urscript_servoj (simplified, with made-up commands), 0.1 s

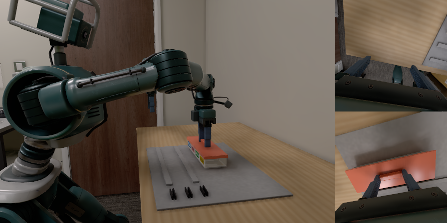R joints 104 16 -105 80 -75 82 -118, 507 -44 64, 1 -1 -100, -1 -100 1, 59. L joints 102 70 -79 125 -74 105 -123, 344 282 147, 0 0 -100, 0 -100 0, 110. Torso joints 267. Base. Camera 258 -800 305, 15 98 -16, 99 -16 -2
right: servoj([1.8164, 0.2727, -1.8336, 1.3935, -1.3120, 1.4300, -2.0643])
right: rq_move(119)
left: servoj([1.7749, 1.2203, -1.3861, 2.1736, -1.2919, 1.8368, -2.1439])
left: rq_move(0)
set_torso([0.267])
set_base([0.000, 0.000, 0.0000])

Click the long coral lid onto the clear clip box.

right: servoj([1.8155, 0.2744, -1.8345, 1.3996, -1.3143, 1.4269, -2.0602])
right: rq_move(141)
left: servoj([1.7740, 1.2210, -1.3867, 2.1748, -1.2928, 1.8356, -2.1438])
set_base([0.000, 0.000, -0.0001])
